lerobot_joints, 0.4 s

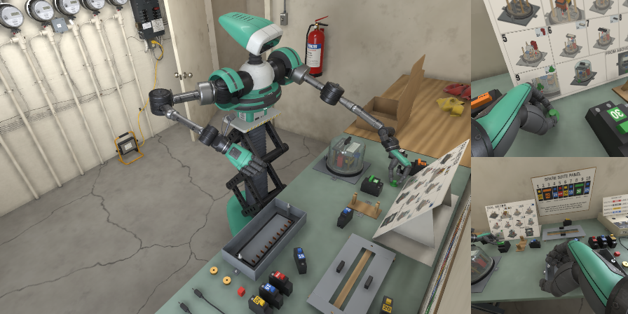R joints 74 109 -77 115 131 -36 10, 420 -370 239, 12 68 -72, 99 -16 1, 37, tips 14 21 125, 21 72 125, 4 72 125, -13 73 122, -28 75 109. L joints 70 13 -68 24 86 -32 15, 734 143 21, 8 -49 -87, -99 -15 0, 3, tips 15 -34 124, 16 -59 125, 7 -44 68, -9 -40 59, -21 -39 54. Torso joints 310. Base. Camera 1108 -993 912, -66 49 -57, 64 76 -9
{"right_j1.pos": 74.2, "right_j2.pos": 109.0, "right_j3.pos": -77.1, "right_j4.pos": 115.5, "right_j5.pos": 130.8, "right_j6.pos": -36.3, "right_j7.pos": 10.2, "right_grip.pos": 38, "right_thumb_x.pos": 14.5, "right_thumb_y.pos": 20.8, "right_thumb_z.pos": 124.7, "right_index_x.pos": 21.2, "right_index_y.pos": 72.3, "right_index_z.pos": 125.4, "right_middle_x.pos": 4.0, "right_middle_y.pos": 72.5, "right_middle_z.pos": 125.3, "right_ring_x.pos": -12.7, "right_ring_y.pos": 73.5, "right_ring_z.pos": 122.0, "right_little_x.pos": -27.6, "right_little_y.pos": 74.9, "right_little_z.pos": 109.2, "left_j1.pos": 69.9, "left_j2.pos": 13.2, "left_j3.pos": -67.5, "left_j4.pos": 24.1, "left_j5.pos": 86.4, "left_j6.pos": -32.2, "left_j7.pos": 15.2, "left_grip.pos": 3, "left_thumb_x.pos": 14.9, "left_thumb_y.pos": -33.6, "left_thumb_z.pos": 124.1, "left_index_x.pos": 15.7, "left_index_y.pos": -58.9, "left_index_z.pos": 125.4, "left_middle_x.pos": 6.5, "left_middle_y.pos": -43.8, "left_middle_z.pos": 67.8, "left_ring_x.pos": -9.5, "left_ring_y.pos": -39.8, "left_ring_z.pos": 59.5, "left_little_x.pos": -20.6, "left_little_y.pos": -39.5, "left_little_z.pos": 54.2, "t1.pos": 309.9, "forward.pos": 0.0, "left.pos": 0.0, "turn_left.pos": 0.0}

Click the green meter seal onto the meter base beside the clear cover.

{"right_j1.pos": 74.2, "right_j2.pos": 109.1, "right_j3.pos": -77.1, "right_j4.pos": 115.5, "right_j5.pos": 130.8, "right_j6.pos": -36.3, "right_j7.pos": 10.2, "right_grip.pos": 38, "right_thumb_x.pos": 14.6, "right_thumb_y.pos": 21.1, "right_thumb_z.pos": 124.6, "right_index_x.pos": 21.2, "right_index_y.pos": 72.8, "right_index_z.pos": 125.6, "right_middle_x.pos": 3.9, "right_middle_y.pos": 73.0, "right_middle_z.pos": 124.6, "right_ring_x.pos": -12.3, "right_ring_y.pos": 74.1, "right_ring_z.pos": 122.0, "right_little_x.pos": -27.6, "right_little_y.pos": 74.8, "right_little_z.pos": 109.2, "left_j1.pos": 71.6, "left_j2.pos": 19.6, "left_j3.pos": -70.5, "left_j4.pos": 36.1, "left_j5.pos": 80.9, "left_j6.pos": -34.9, "left_j7.pos": 26.7, "left_grip.pos": 0, "left_thumb_x.pos": 16.9, "left_thumb_y.pos": -48.6, "left_thumb_z.pos": 120.1, "left_index_x.pos": 17.7, "left_index_y.pos": -45.7, "left_index_z.pos": 120.5, "left_middle_x.pos": 6.6, "left_middle_y.pos": -43.9, "left_middle_z.pos": 63.6, "left_ring_x.pos": -10.4, "left_ring_y.pos": -40.8, "left_ring_z.pos": 56.4, "left_little_x.pos": -20.9, "left_little_y.pos": -40.5, "left_little_z.pos": 51.4, "t1.pos": 310.0, "forward.pos": 0.0, "left.pos": 0.0, "turn_left.pos": 0.0}
